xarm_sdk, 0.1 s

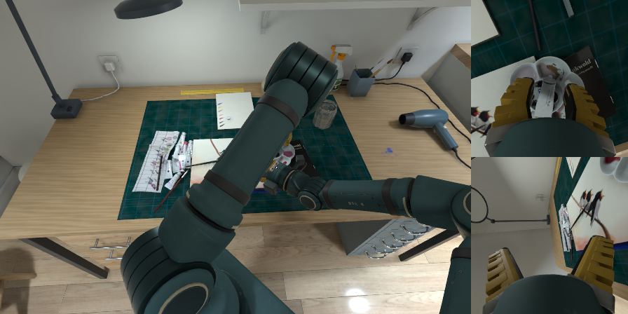R 432 296 164, -2 98 -18, 15 -18 -97, 87. L 630 343 76, 28 8 -96, 28 -96 0, 47. Camera 66 50 762, 45 41 -79, 67 -74 0
right.set_servo_cartesian([431.7, 296.5, 163.5, -100.5, -8.3, 2.7])
right.set_gripper_position(849)
left.set_servo_cartesian([629.8, 343.4, 76.3, 179.9, -16.9, 16.2])
left.set_gripper_position(455)

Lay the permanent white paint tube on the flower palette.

right.set_servo_cartesian([431.5, 296.5, 163.7, -100.5, -8.3, 2.6])
right.set_gripper_position(850)
left.set_servo_cartesian([607.4, 337.5, 118.3, 179.9, -16.8, 16.2])
left.set_gripper_position(730)
